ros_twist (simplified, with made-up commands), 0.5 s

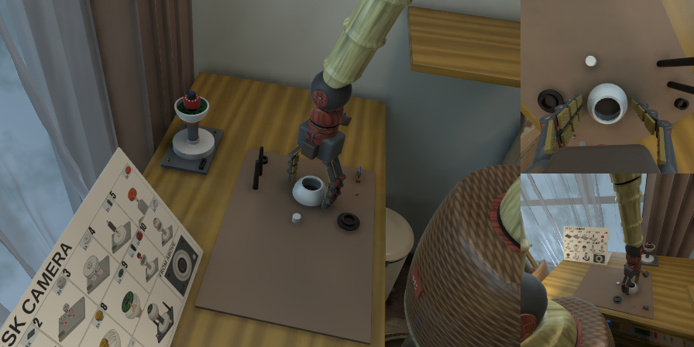R 400 -255 34, 1 0 -100, 77 -64 0, 99. Camera 541 537 829, -2 -72 -69, -100 -4 6

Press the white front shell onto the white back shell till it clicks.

twist: {linear: {x: -0.001, y: 0.000, z: -0.002}, angular: {x: 0.00, y: 0.00, z: -0.02}}
gripper: {position: 0.070}
